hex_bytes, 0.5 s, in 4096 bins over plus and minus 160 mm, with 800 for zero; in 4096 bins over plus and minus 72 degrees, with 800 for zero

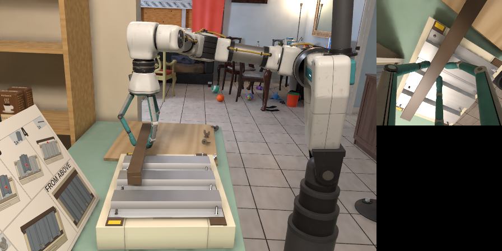R -111 341 845, 1 100 0, 100 -1 4, 34, tips 0 -29 199, 18 11 199, -18 11 198. Base. Camera 483, 1 32 95, 100 -4 0

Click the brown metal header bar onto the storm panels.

5026B988280C8037E6E6F8008008007A88227EE86282C7F3800800800
